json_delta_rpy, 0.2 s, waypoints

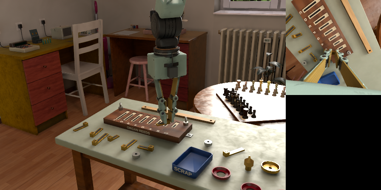R 608 -491 841, -1 1 -100, -64 -77 0, 15. Base. Camera 147 381 1326, 51 -78 -37, -85 -53 -4

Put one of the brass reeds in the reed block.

{"arm": {"position": {"x": 10.9, "y": -26.9, "z": -1.6}, "rotation": {"roll": -0.3, "pitch": -0.5, "yaw": 20.3}, "grip": 0.05}, "base": {"forward": 0.0, "left": -0.1, "turn_left": 0.0}}
